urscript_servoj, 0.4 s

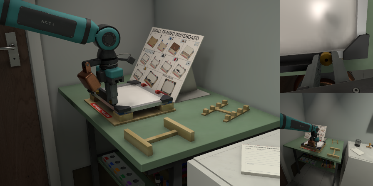R joints 13 -5 115 0 68 165, 581 -124 865, 3 0 -100, 3 -100 1, 21. Base. Camera 58 -1116 1258, 52 80 -32, 83 -56 -5
servoj([0.2350, -0.0828, 2.0036, 0.0021, 1.1899, 2.8712])
rq_move(206)
set_base([0.000, 0.000, 0.0000])

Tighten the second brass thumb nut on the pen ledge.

servoj([0.2380, -0.0817, 2.0028, 0.0078, 1.1925, 2.6768])
rq_move(183)
